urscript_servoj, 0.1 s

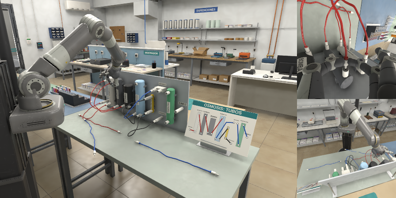R joints -14 47 38 87 -2 44 -96, 499 550 289, -15 57 -81, -39 72 58, 6, tips 0 -17 158, 30 93 177, 0 12 160, -30 105 172. Torso joints 928. Base. Camera 224 -1013 670, 34 89 -31, 93 -36 -1
servoj([-0.2449, 0.8209, 0.6611, 1.5112, -0.0282, 0.7623, -1.6810])
rq_move(245)
set_thumb([0.000, -0.017, 0.158])
set_index([0.030, 0.093, 0.177])
set_middle([0.000, 0.012, 0.160])
set_ring([-0.030, 0.105, 0.172])
set_torso([0.928])
set_base([0.000, 0.000, 0.0000])

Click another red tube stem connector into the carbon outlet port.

servoj([-0.2588, 0.8221, 0.6477, 1.4958, -0.0334, 0.7669, -1.6635])
rq_move(255)
set_thumb([0.000, -0.007, 0.152])
set_index([0.030, 0.093, 0.176])
set_middle([0.000, -0.005, 0.150])
set_ring([-0.030, 0.108, 0.170])
